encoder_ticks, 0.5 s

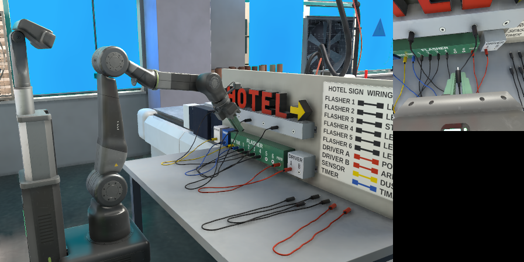R joints -4 12 85 -4 48 6, 587 -37 1075, 57 -1 -82, -1 -100 0, 12. Torso joints 337. Base. Camera -210 -1261 1383, 44 87 -21, 89 -45 -2
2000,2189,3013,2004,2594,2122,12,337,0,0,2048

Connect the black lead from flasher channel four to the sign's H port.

1818,2224,2964,1879,2635,2350,0,337,0,0,2048
